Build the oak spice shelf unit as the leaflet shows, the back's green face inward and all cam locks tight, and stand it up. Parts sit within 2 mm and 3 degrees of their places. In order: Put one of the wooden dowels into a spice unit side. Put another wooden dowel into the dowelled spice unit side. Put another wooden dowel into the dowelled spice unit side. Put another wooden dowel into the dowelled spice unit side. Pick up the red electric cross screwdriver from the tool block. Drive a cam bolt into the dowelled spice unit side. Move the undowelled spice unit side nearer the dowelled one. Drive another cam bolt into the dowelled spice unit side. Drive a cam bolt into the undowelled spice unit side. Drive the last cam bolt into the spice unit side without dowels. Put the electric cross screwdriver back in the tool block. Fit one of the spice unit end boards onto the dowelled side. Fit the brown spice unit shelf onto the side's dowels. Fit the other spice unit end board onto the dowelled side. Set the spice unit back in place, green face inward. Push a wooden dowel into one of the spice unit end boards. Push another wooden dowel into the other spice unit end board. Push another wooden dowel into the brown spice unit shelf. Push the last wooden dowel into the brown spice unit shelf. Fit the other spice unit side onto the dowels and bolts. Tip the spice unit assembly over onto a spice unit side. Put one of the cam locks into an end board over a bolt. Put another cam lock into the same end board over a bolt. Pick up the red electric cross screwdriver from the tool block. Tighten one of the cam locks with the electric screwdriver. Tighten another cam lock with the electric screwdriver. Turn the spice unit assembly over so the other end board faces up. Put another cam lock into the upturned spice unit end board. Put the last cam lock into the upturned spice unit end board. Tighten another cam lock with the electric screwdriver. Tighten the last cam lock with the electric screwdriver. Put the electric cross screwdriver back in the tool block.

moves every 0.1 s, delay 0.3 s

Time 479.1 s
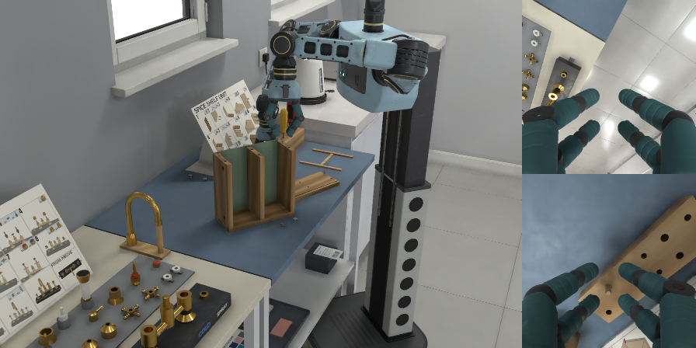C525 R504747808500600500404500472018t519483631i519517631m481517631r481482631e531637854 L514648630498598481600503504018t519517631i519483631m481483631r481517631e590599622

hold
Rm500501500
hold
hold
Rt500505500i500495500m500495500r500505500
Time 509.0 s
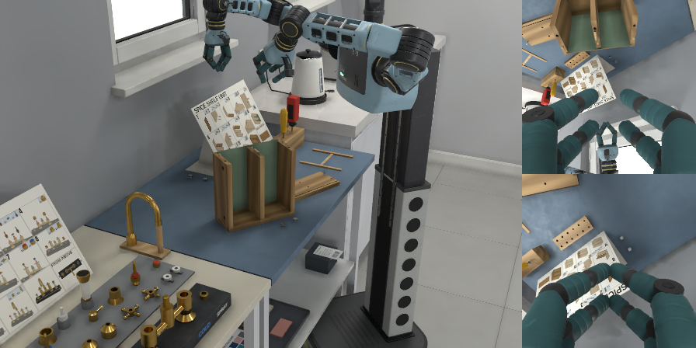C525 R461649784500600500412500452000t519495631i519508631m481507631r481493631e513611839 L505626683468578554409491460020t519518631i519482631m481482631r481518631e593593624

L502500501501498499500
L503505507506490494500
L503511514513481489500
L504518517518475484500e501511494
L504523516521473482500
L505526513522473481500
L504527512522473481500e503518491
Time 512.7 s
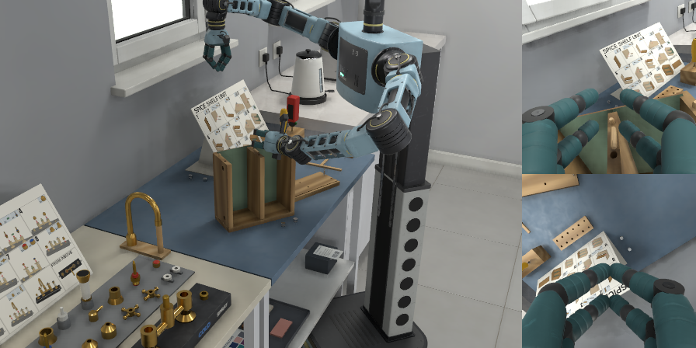C525 R461649784500600500412500452000t519495630i519508630m481507631r481493631e513611838 L499687711448517584584529546020t519518631i519482631m481482631r481518631e582646621

hold
Rt500502499 L502504500
L502510499
L502513499
L502512499
L502509500
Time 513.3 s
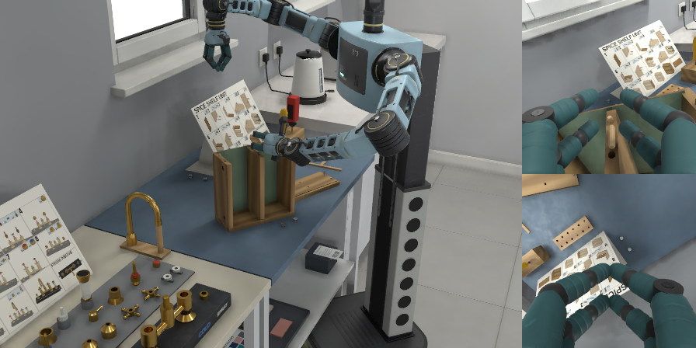C525 R461649784500600500412500452000t519495630i519507631m481507631r481493631e513611838 L499689712448517584584529546020t519518631i519482631m481482631r481518631e581647622

Ri500497498 L502507500
L501505500
hold
hold
Ri500497499
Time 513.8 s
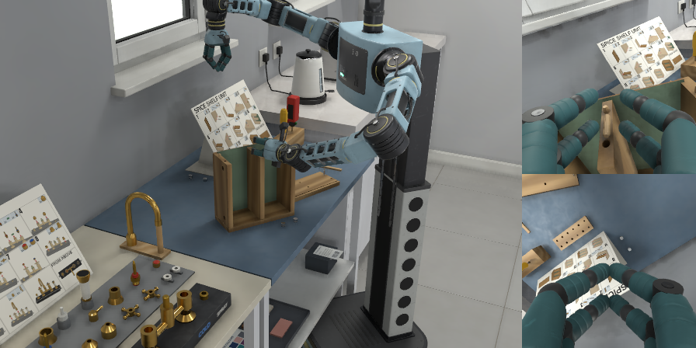C525 R461649784500600500412500452000t519494630i519507631m481507631r481493631e513611838 L499694712448517584584529546020t519518631i519482631m481482631r481518631e581650623

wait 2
Lt500495500i500506500m500506500r500495500
L502500500
Lt500495500i500506500m500506500r500495500
Lt500495500i500506500m500506500r500495500
Lt500495500i500506500m500506500r500495500
Lt500495500i500506500m500506500r500495500
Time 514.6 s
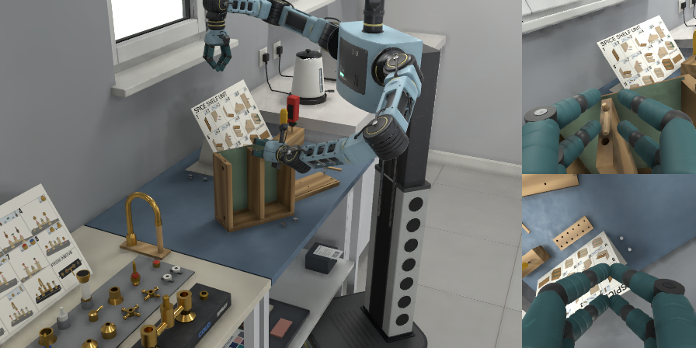C525 R461649784500600500412500452000t519494630i519508630m481507631r481493631e513611838 L499694712448517584584529546013t519515631i519485632m481485632r481515631e581650623

Lt500495500i500506499m500502499r500499500
Lt500499499i500502499m500504498r500498499
Lt500497498i500506497m500509496r500493497
Lt500498498i500505497m500508497r500494497
Lt500496498i500508496m500511495r500491496
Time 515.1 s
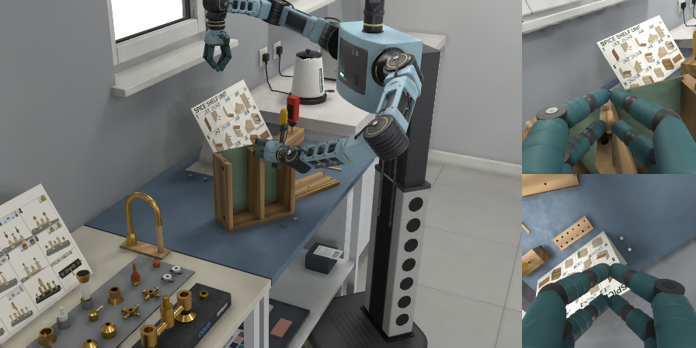C525 R461649784500600500412500452000t519494630i519508630m481507631r481493631e513611838 L499694712448517584584529546000t519508631i519493632m481490632r481511632e581650623

Lt500498499i500504498m500507497r500494498
hold
Ri500496499
hold
hold
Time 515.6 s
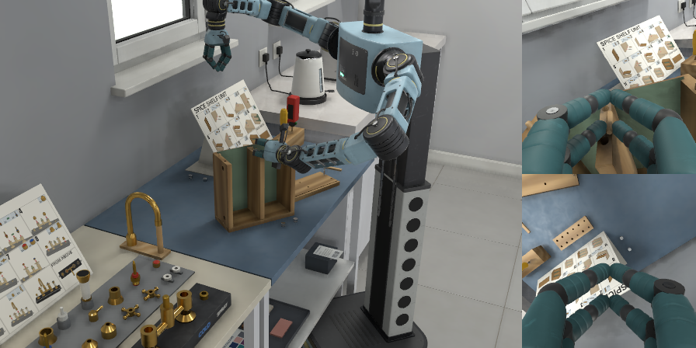C525 R461649784500600500412500452000t519494630i519508630m481507631r481493631e513611838 L499695712448517584584529546000t519507630i519495630m481491631r481510631e581650623

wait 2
L501498499t500499500i500503499
L501497499
L501496499
L500495499t500498499
L499494499
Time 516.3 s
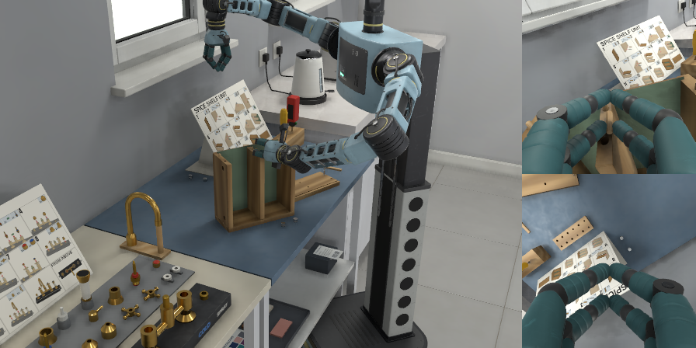C525 R461649784500600500412500452000t519494630i519507631m481507631r481493631e513611838 L499694712448517584584529546000t519508630i519494630m481491631r481511631e581650623

L498494499
hold
hold
hold
hold
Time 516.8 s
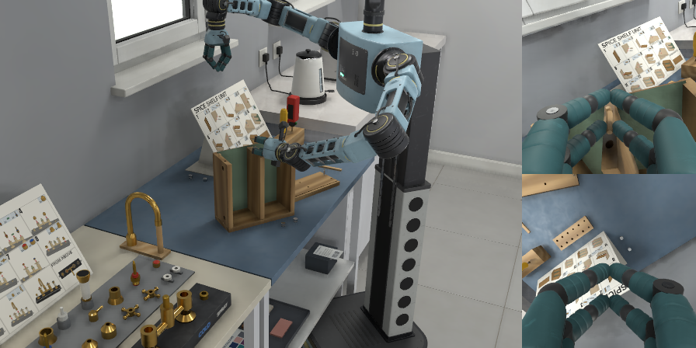C525 R461649784500600500412500452000t519494630i519507631m481507631r481493631e513611838 L498692711448517584584529546000t519508630i519494631m481491631r481511631e581649622

L502491500
L502484500
Ri500497498 L501480500497498498500
L502482501494495496500
L503485502488490491500
Ri500497499 L503488504483485486500
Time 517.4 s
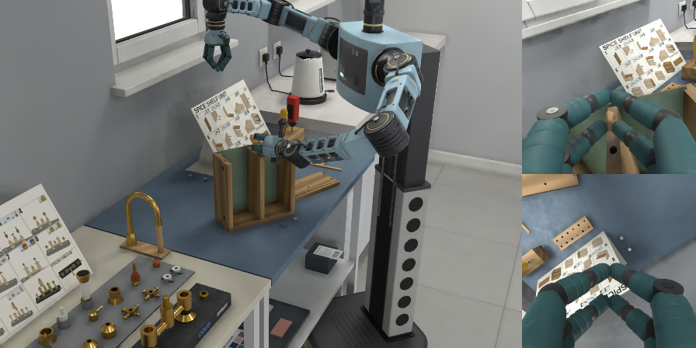C525 R461649784500600500412500452000t519494630i519507631m481507631r481493631e513611838 L498689711448517584584529546000t519508630i519494631m481491631r481511631e581647622

L502490504479481483500
L502492505476479480500
L501493504476478478500
L500494504476478475500
L499496502477478473500e451443538
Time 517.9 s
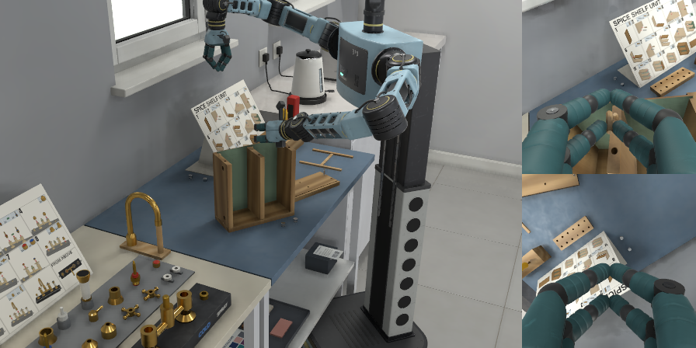C525 R461649784500600500412500452000t519494630i519508630m481507631r481493631e513611838 L498684712439543567579526556000t519508630i519494631m481491631r481511631e579635620

L497496502479478472500e452448547
L496497502481477471500
L495497502483477470500
L494498501486477469500
L493499500489478468500
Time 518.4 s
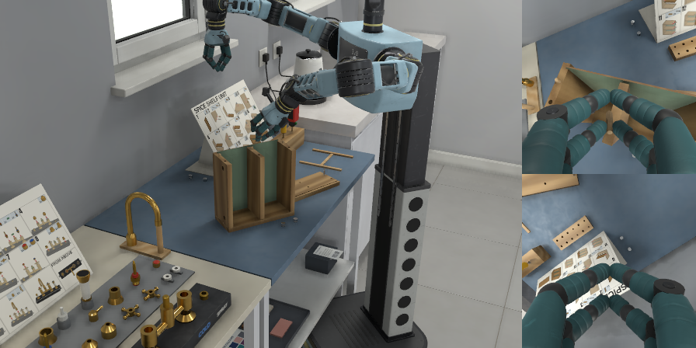C525 R461649784500600500412500452000t519494630i519508630m481507631r481493631e513611838 L497683712447580528567519572000t519508630i519494631m481491631r481511631e560613631

L493500499492478467500
L493501497494478467500
L494502496495480470500
L495504496496483475500
L497506497497488483500
